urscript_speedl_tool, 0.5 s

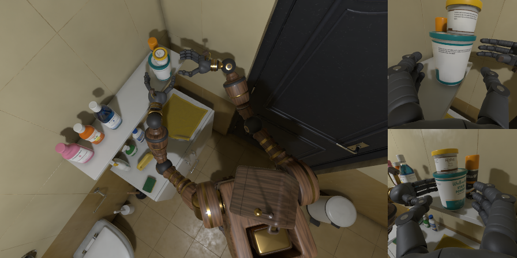R -101 875 628, -100 -4 6, 6 3 100, 82, tips 0 -51 145, 23 49 147, 0 49 146, -23 49 147. L -214 899 563, 8 -2 100, 100 0 -8, 118, tips 0 68 145, 23 -67 147, 0 -67 146, -23 -67 146. Camera 2275, -5 95 30, 100 5 0

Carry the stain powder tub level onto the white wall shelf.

speedl(in_tool([0.005, -0.002, -0.041, 0.00, 0.00, 0.00]), a=5) # right
rq_move(88) # right
set_thumb([0.000, 0.000, 0.000]) # right
set_index([0.000, 0.000, 0.000]) # right
set_middle([0.000, 0.000, 0.000]) # right
set_ring([0.000, 0.000, 0.000]) # right
speedl(in_tool([0.003, 0.001, -0.062, 0.01, 0.00, 0.00]), a=5) # left
rq_move(17) # left
set_thumb([0.000, 0.000, 0.000]) # left
set_index([0.000, 0.000, 0.000]) # left
set_middle([0.000, 0.000, 0.000]) # left
set_ring([0.000, 0.000, 0.000]) # left
